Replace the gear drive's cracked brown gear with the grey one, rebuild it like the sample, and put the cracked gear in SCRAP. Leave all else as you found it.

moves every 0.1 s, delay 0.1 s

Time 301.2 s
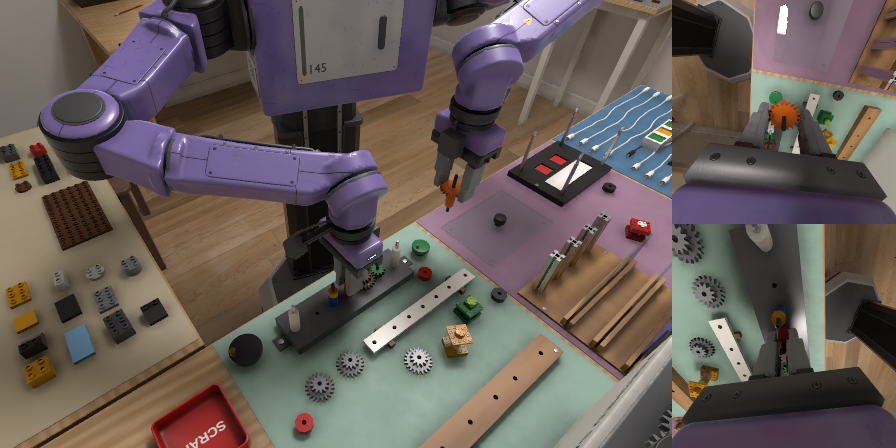C545 R506638356500600500439500579028e424570364 L550610385500600500561500421042e612525433

hold
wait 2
R500489500e498498500
R500479500
R500466500
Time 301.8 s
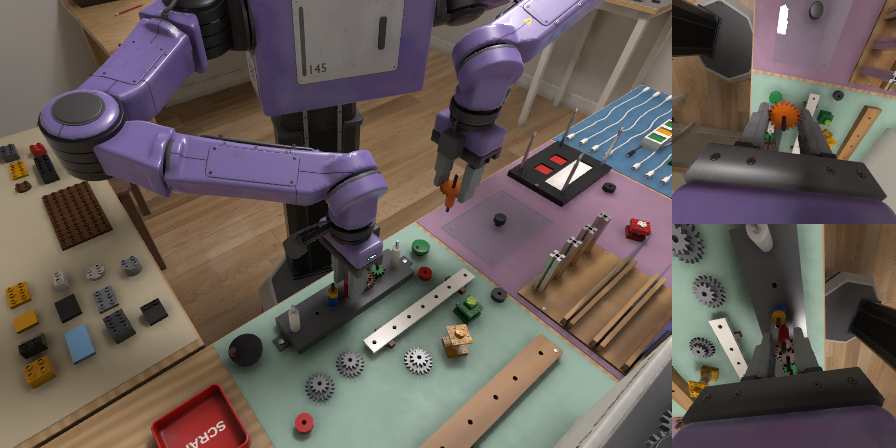C545 R506636356500600500439500579028e423569364 L550610385500600500561500421042e612525433

R501460502500500500530
R510464508e508480496
R519475515500499500500e516489495
R520499516
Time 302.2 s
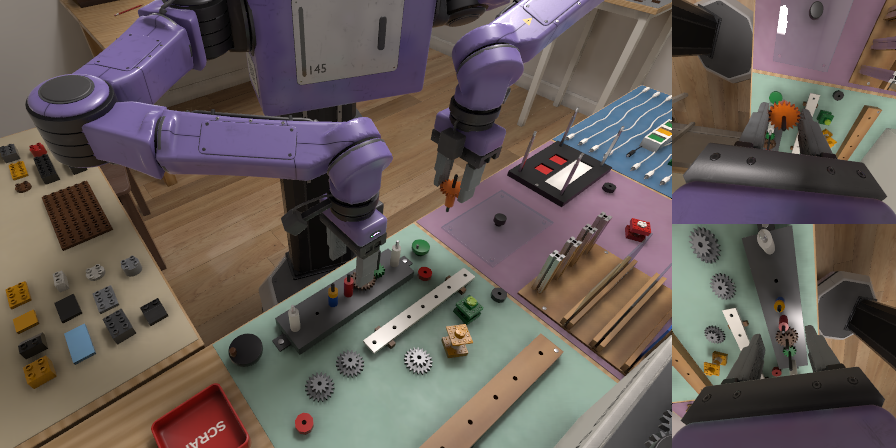C545 R509624359500600500439500579058e425563363 L550610385500600500561500421042e612525433

R516522512
R509538507
R504542503e506523501
R501536501e503521502
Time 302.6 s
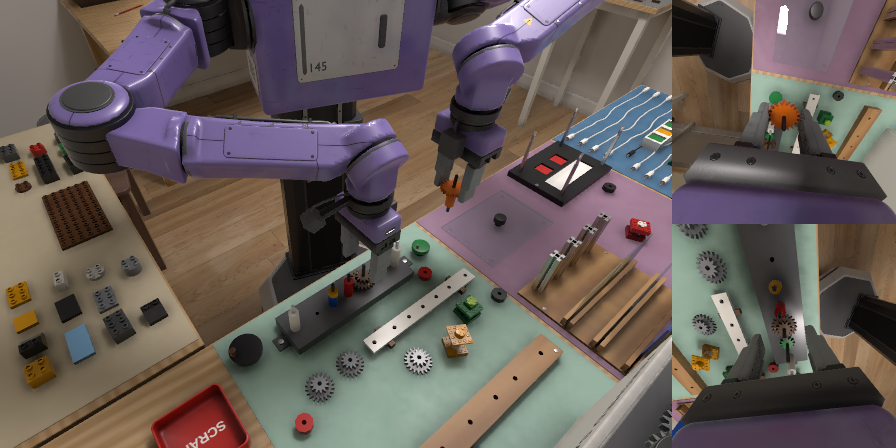C545 R512633361500600500439500579058e429567362 L550610385500600500561501421042e612524433

R500528500e502517502
R500517500e502509501
Re500505501
hold
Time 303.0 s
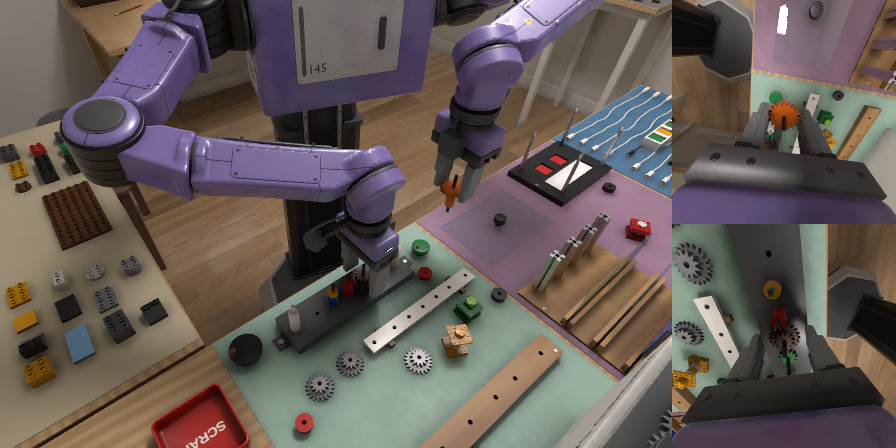C545 R513640361500600500438500579058e430571363 L550610385500600500561500421042e612525433

hold
hold
hold
R500500500500500500460
R500500500500500500460
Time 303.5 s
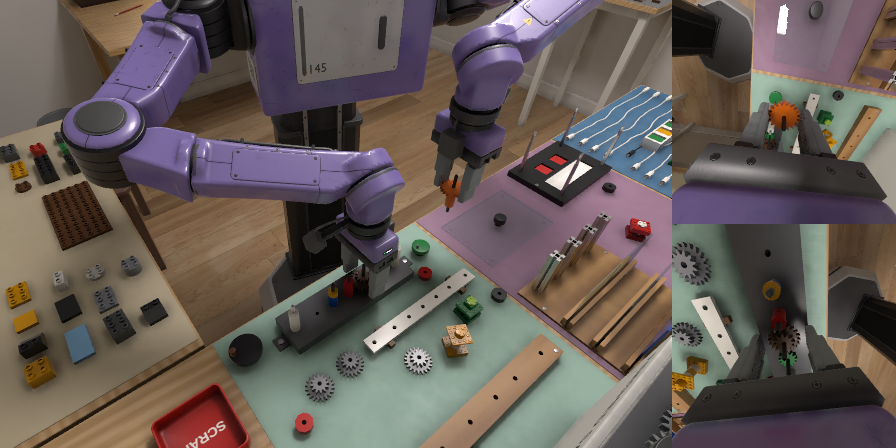C545 R513640361500600500438500579050e430572363 L550610385500600500561500421042e612525433

R500500500500500500460
R500500500500500500490
R500500500500500500490
R500500500500500500490
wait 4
R500491501
R500481501
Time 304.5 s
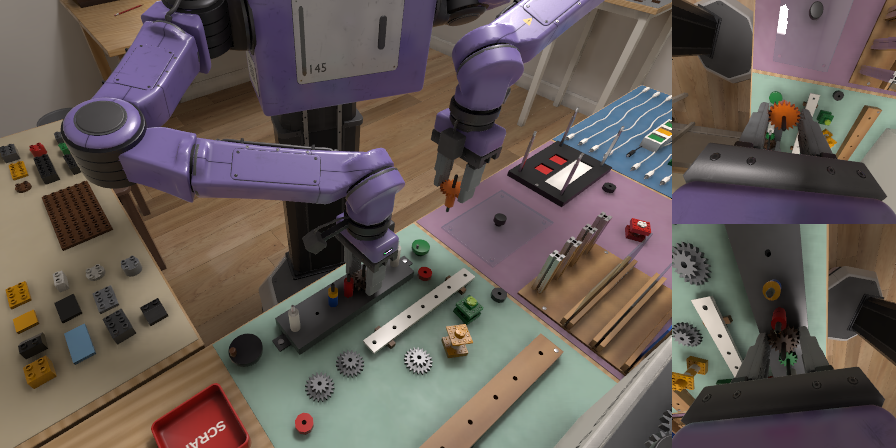C545 R513640361500600500438500579042e430571363 L550610385500600500561500421042e612525433

R500473500
R500469500e498484498
R500467500e499483498
R498466498e498484499
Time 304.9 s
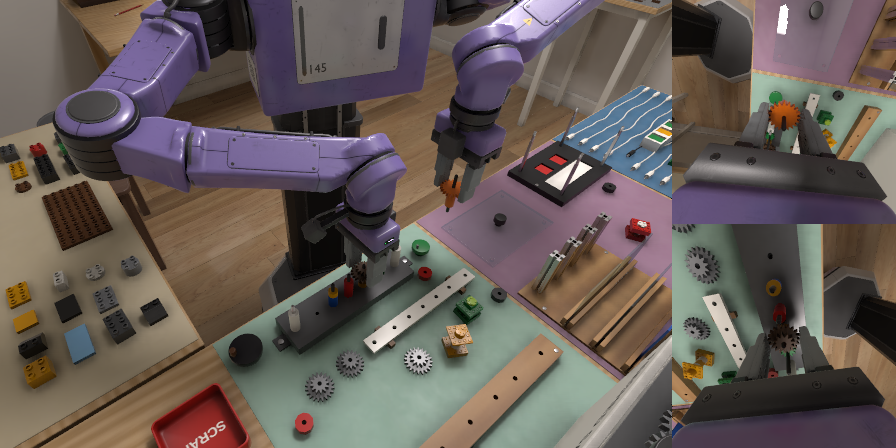C545 R513632361500600500439500579042e429566362 L550610385500600500561500421042e612525433

R491469489e491485501
R482473477e483489504
R471482463e476493506 Le500500499
R462490451e470498509
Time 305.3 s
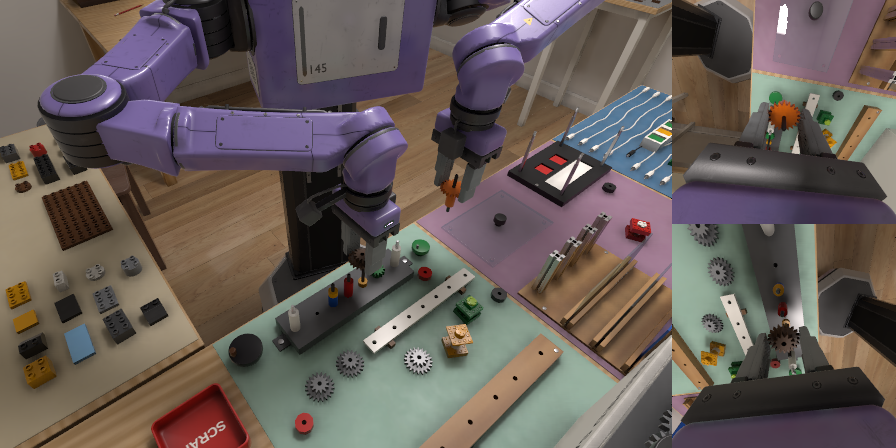C545 R508622355500600500438500579042e425562363 L550610385500600500561501421042e612524433

R457497444e470502510
R455499441e473502510
R454501440e478503509
R454502440e482503508
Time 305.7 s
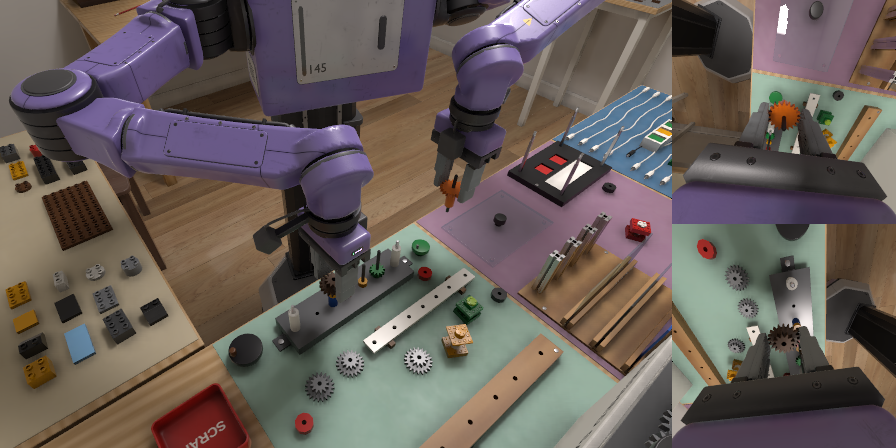C545 R497621340500600501438500579042e416563366 L550610385500600500561500421042e612525433

R455507441e486506507
R457515445e493510504
R466534458
R478550471
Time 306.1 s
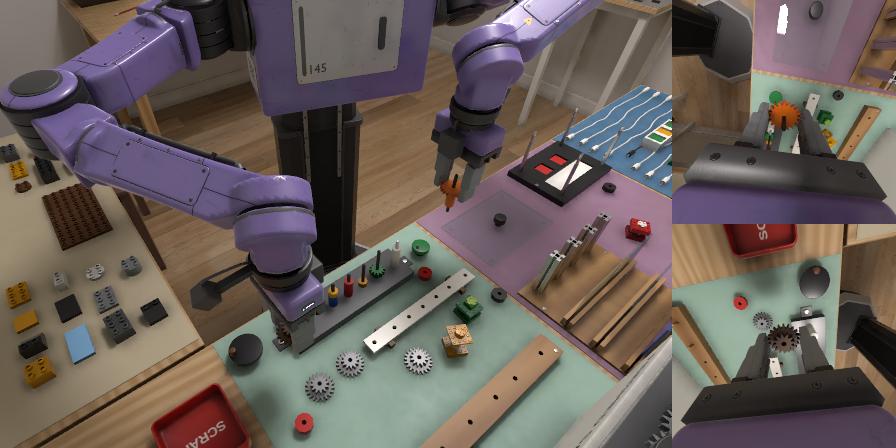C545 R483624321501600501438500579042e413566367 L550610385500600500561500421042e612525433

R488560486
R495560494e507525501
R499547499
R500533500
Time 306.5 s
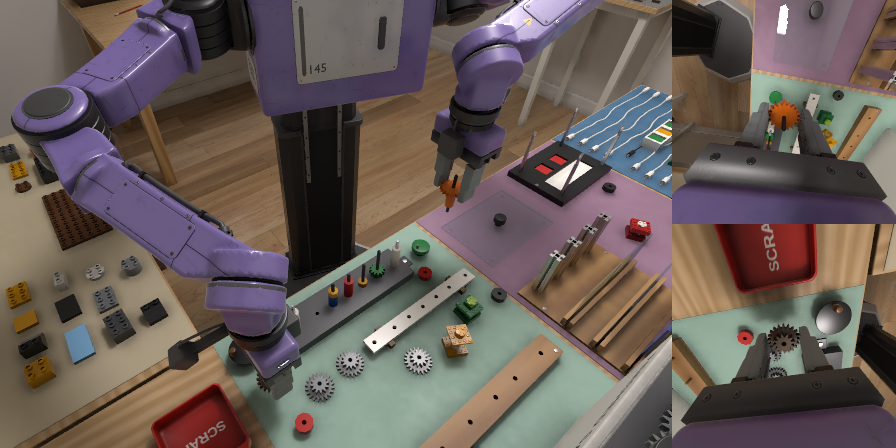C545 R479643316500600501439500579042e415573368 L550610385500600500561500421042e612525433

hold
R501508501
hold
hold
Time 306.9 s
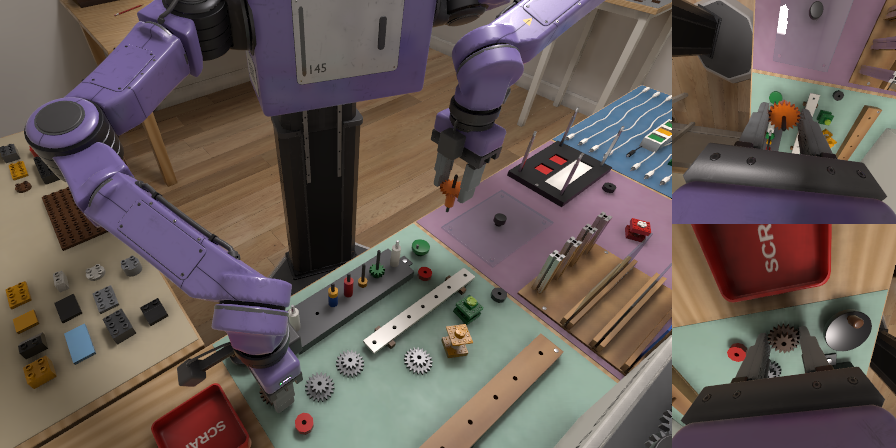C545 R479648316500600500438500579042e415574368 L550610385500600500561500421042e612525433

hold
hold
R500500500500500500514
hold
hold
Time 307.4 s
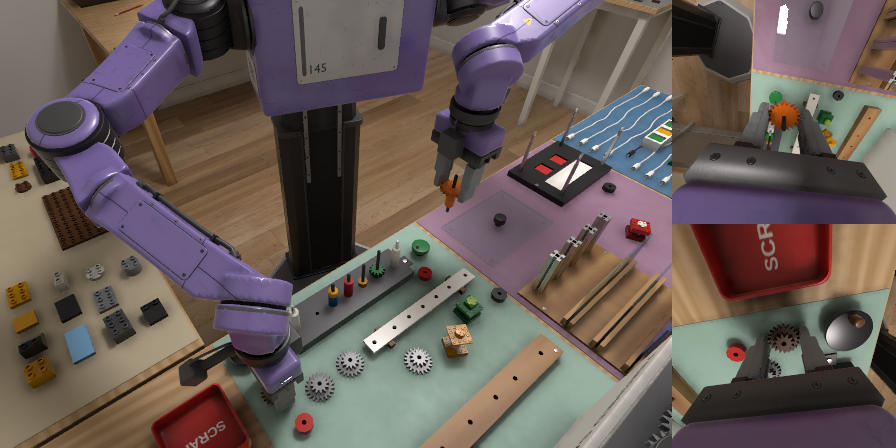C545 R479648316500600500438500579056e415574368 L550610385500600500561500421042e612525433

hold
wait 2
R500487500
R500474500
R500459500
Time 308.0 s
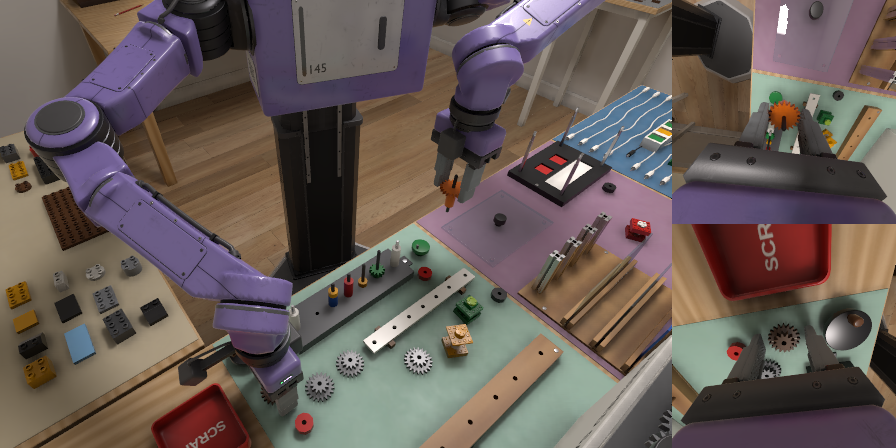C545 R479645316500600500438500579056e415573368 L550610385500600500561501421042e612525433

R502453501500501500504e495482499
R517456504500505500500e505483495
R534465507500511500495e519488490
R553478511500517500500e535492485
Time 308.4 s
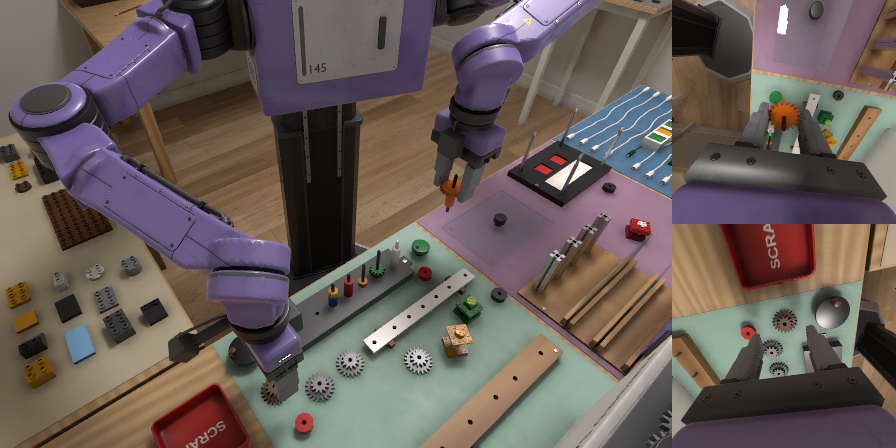C545 R483631317501600500442501581057e415568367 L550610385500600500561500421042e612525433

R565489513500522501504e546495484
R572497515500524500500e552495485
R574500515500525500500e558496487
R575500516500525500496e561496491
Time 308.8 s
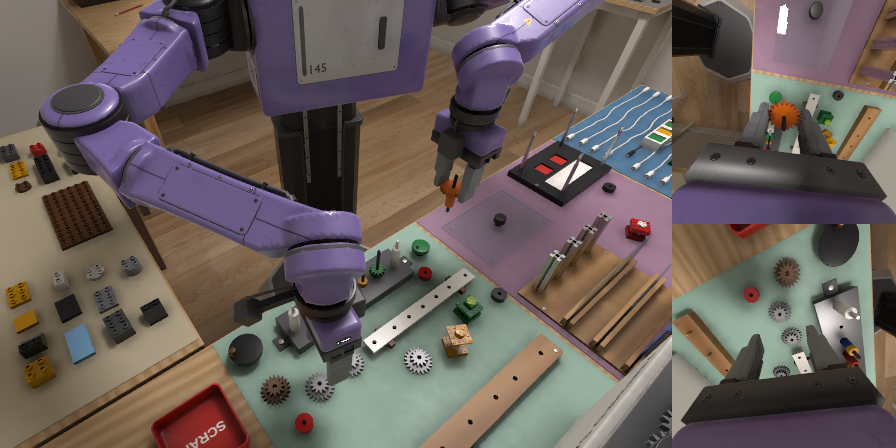C545 R504629321500600500463500593061e431566362 L550610385500600500561500421042e612525433

R574502516500525500500e564498495
R570511515500523500500e564504500
R562522513500521499504
R544531509500515499500
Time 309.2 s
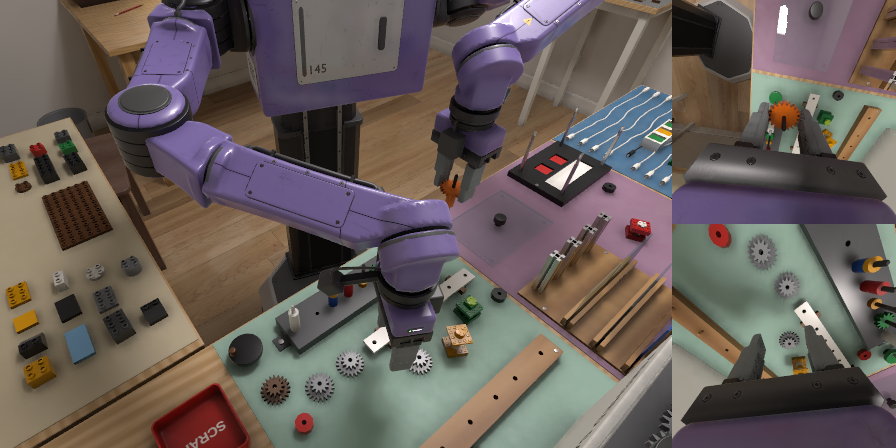C545 R526631326499600500489499599057e451566361 L550610385500600500561500421042e612525433

R526533505499509499500
R511526502
R503518501
hold
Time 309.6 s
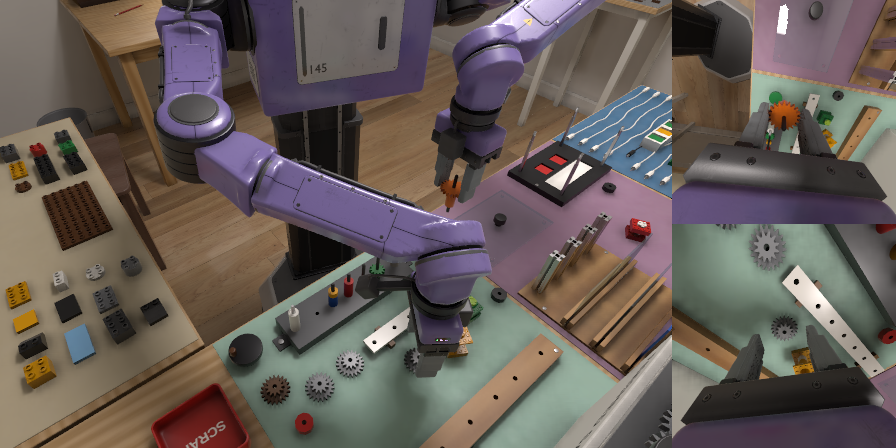C545 R532640327500600500497500600061e458570363 L550610385500600500561500421042e612525433

hold
hold
hold
hold
R500507500
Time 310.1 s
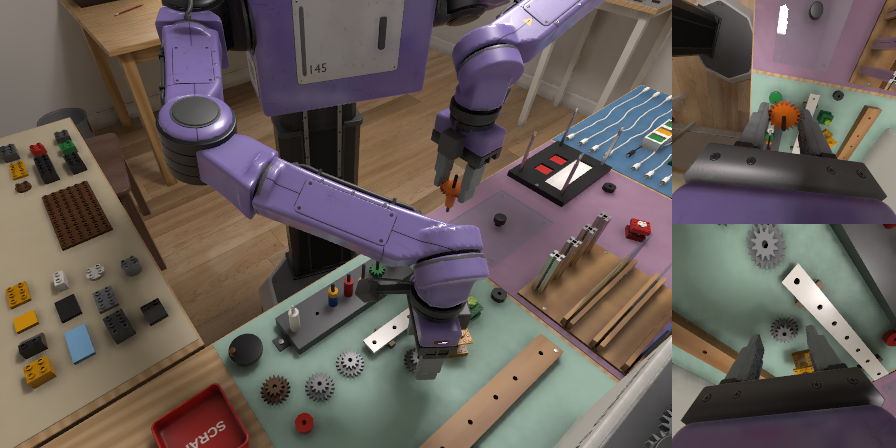C545 R533641327500600500496500600061e458570363 L550610385500600500561500421042e612525433

R500513501
R500518501
R499518501e503513502
R499513500e501511502
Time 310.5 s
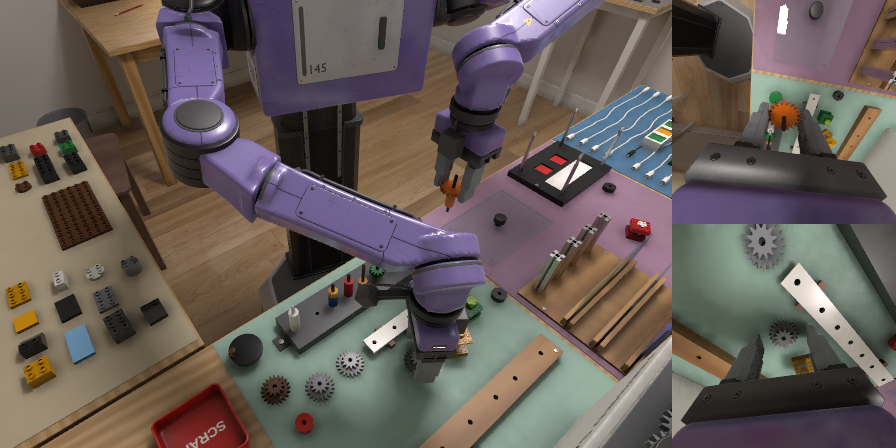C545 R533646327500600500496500600061e459572363 L550610385500600500561500421042e612525433

R499508500e501507501
hold
hold
hold
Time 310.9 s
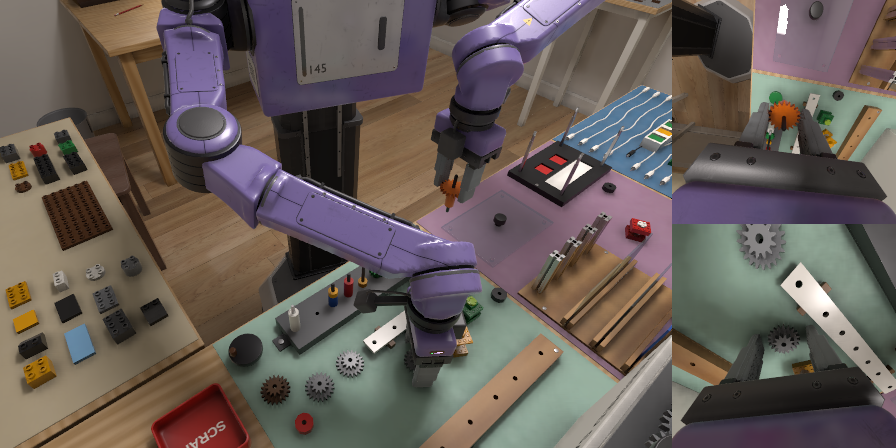C545 R532648327500600500496500600061e459574364 L550610385500600500561500421042e612525433

hold
R500500500500500500460
R500500500500500500460
R500499500500500500460
R500499500500500500490
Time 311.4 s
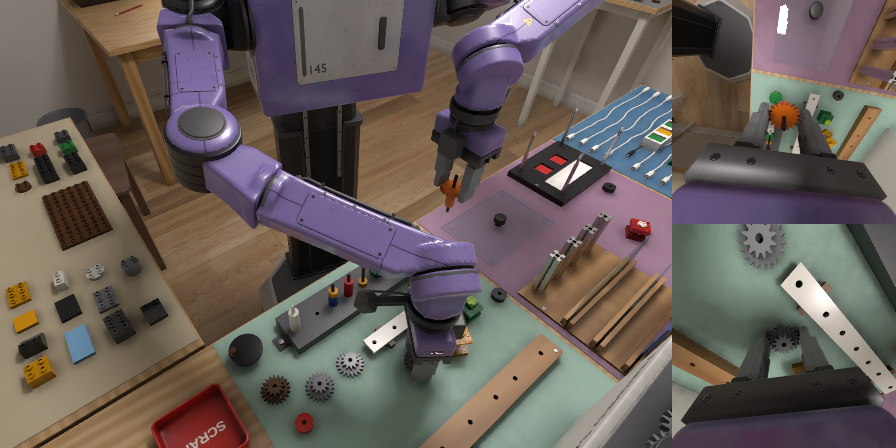C545 R532648327500600500496500600042e459574364 L550610385500600500561500421042e612525433

R500499500500500500490
R500500500500501500490
hold
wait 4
R500490500
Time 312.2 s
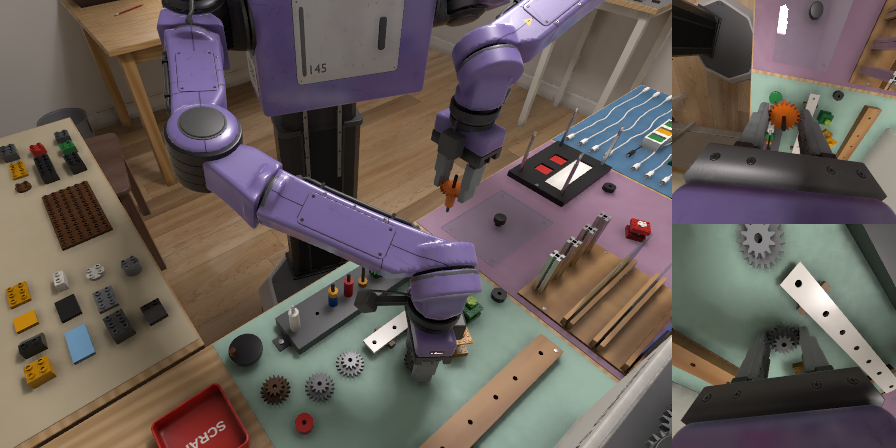C545 R532648327500600500497500600042e459574364 L550610385500600500561500421042e612525433

R500479500
R500470500
R500466501
R500464500e495484497
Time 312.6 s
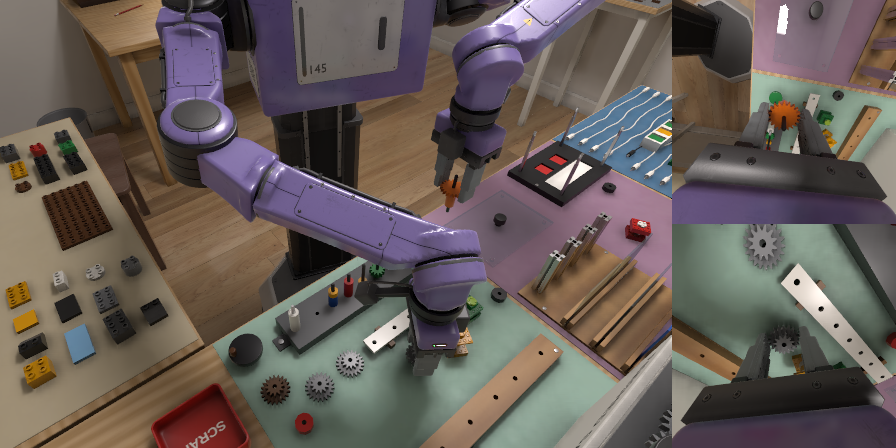C545 R533640327500600499497501600042e458570363 L550610385500600500561500421042e612525433

R500463500e497485497
R500463500
R499464501501499500500
R495466508501495500500
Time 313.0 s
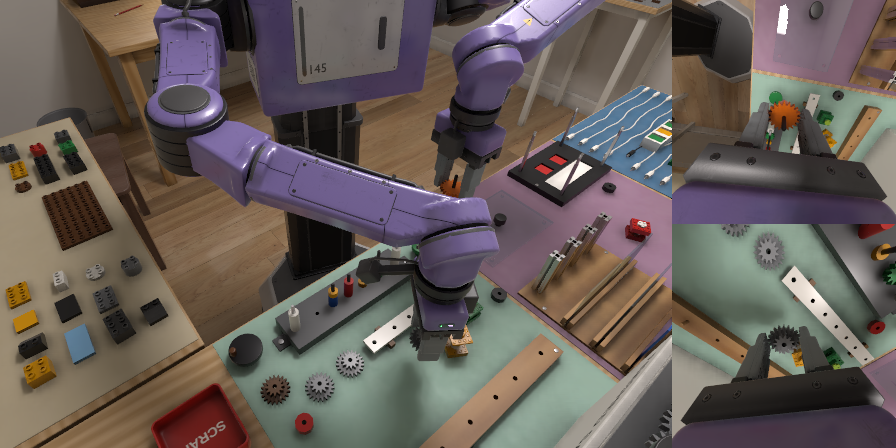C545 R532627327500600500497500600042e456565362 L550610385500600500561501421042e612525433

R490471516501491500500
R484479526500486500500e474491496
R479488533500482500500e467495497
R477495539500479500500e466499498
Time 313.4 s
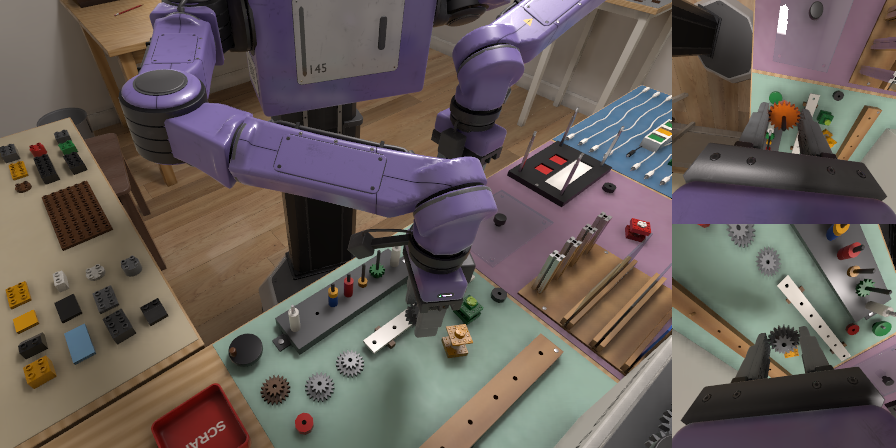C545 R529621334501600500485500599042e449561361 L550610385500600500561501421042e612525433

R476498541500477501500e466501500
R476499542501477501500e468501501
R475498542501477501500e470502502
R475499542501477500500e471503503
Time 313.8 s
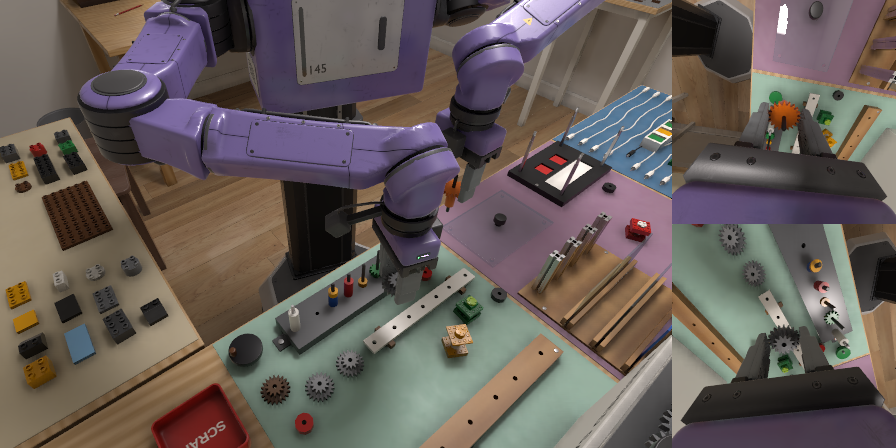C545 R520620348500600500458500591042e438561360 L550610385500600500561501421042e612525433

R475499541501477500500e471504504
R479500535500480500500
R483500528500484501500
R489500519500490501500
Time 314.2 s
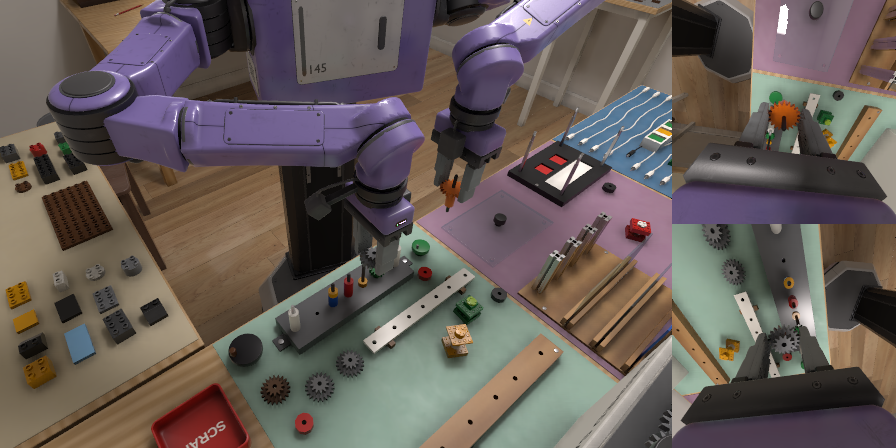C545 R514620358500600499442501581042e430562362 L550610385500600500561500421042e612525433

R493500512501494501500
R497500506501497500500
hold
hold
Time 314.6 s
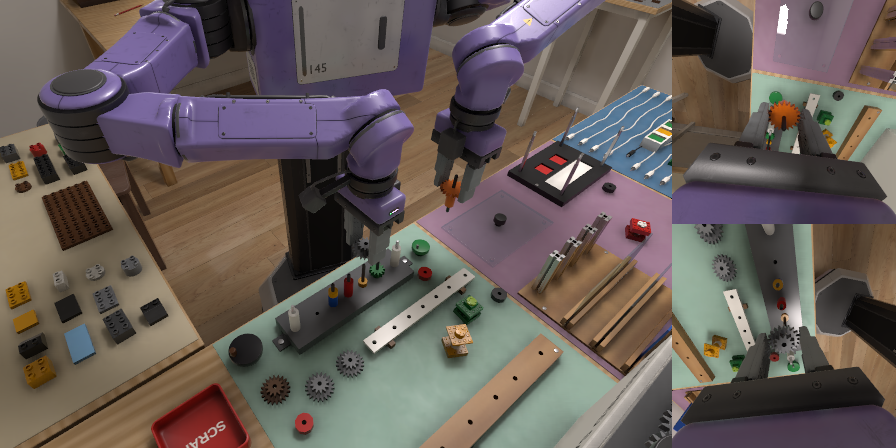C545 R512620361500600500437500578042e429562362 L550610385500600500561500421042e612525433

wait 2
R499510501
R499520501
R499527502e500515501
R499527501e501516501
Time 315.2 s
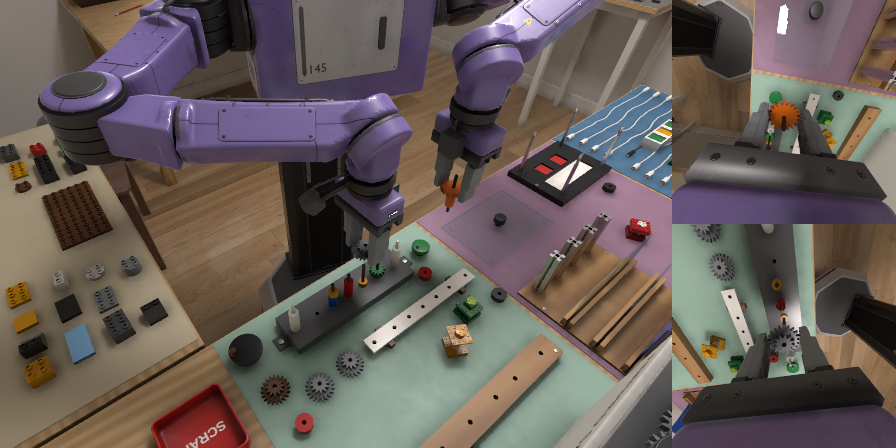C545 R512625361500600500437500578042e429564362 L550610385500600500561500421042e612525433

R500522501e501513501
R500515500e501510501
R500508500
R500504500
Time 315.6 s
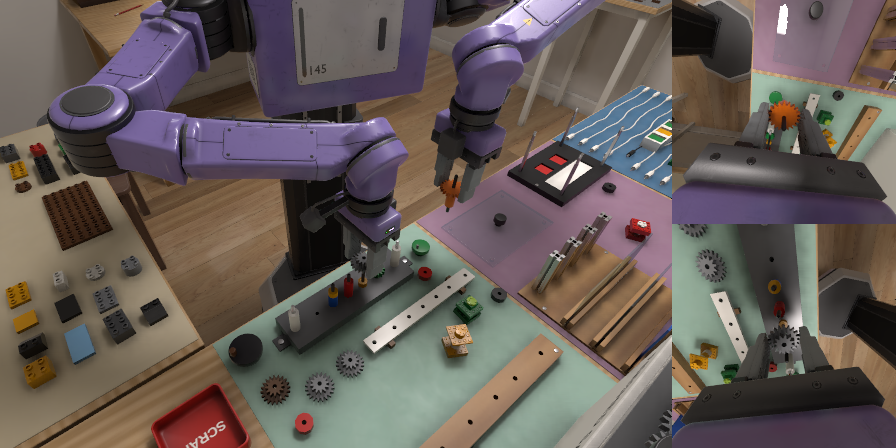C545 R512630361500600500437500578042e429567362 L550610385500600500561500421042e612525433

hold
hold
hold
R500509500
R500519499
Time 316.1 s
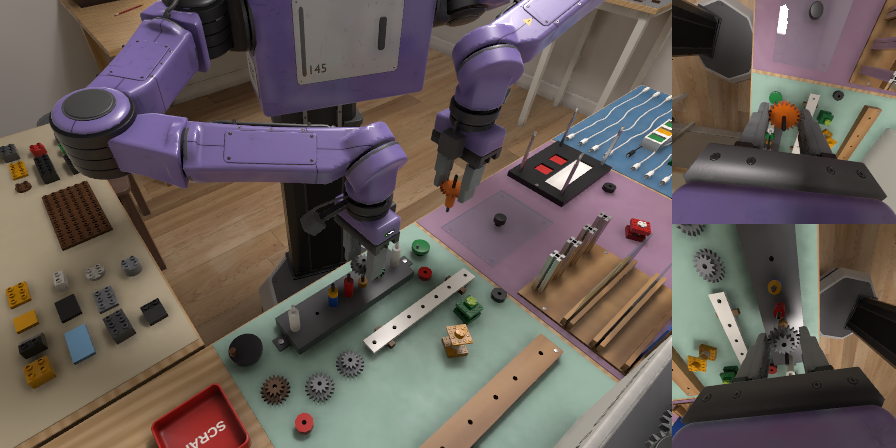C545 R512631361500600500437500578042e429568362 L550610385500600500561500421042e612525433

R501524499
R501523499
R500519500e501512502
R500514500499500500500
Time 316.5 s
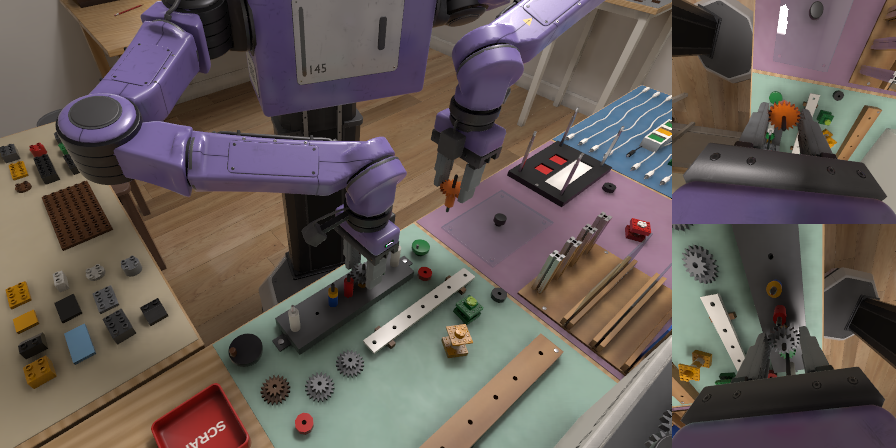C545 R512638361500600500437500578042e429571363 L550610385500600500561500421042e612525433

R500509500
hold
hold
hold
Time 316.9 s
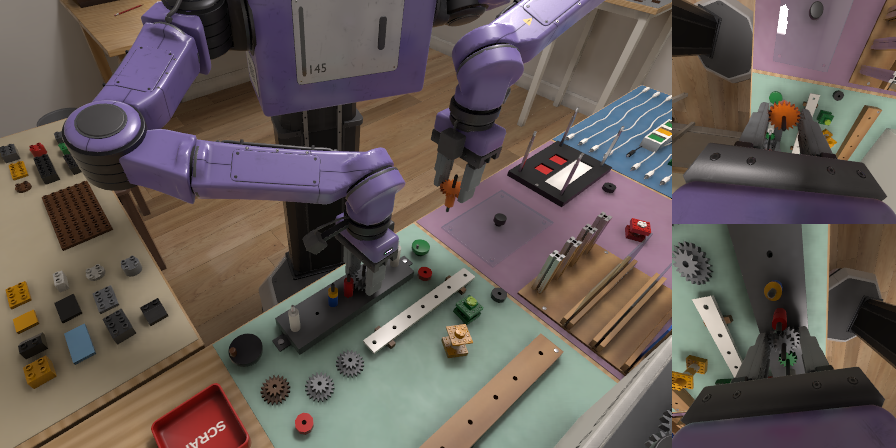C545 R512640361500600500437500578042e430573363 L550610385500600500561500421042e612525433

hold
R499501501
hold
R499501501500500500514
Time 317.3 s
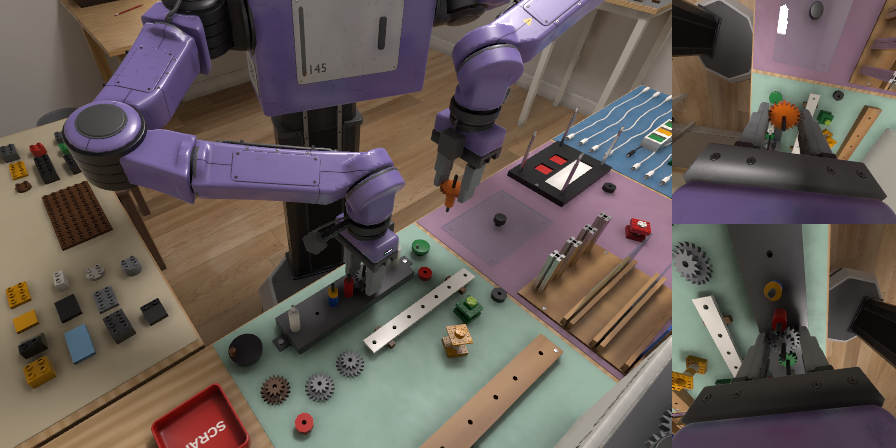C545 R512640361500600500437500578042e429573363 L550610385500600500561500421042e612525433

hold
hold
hold
hold
hold
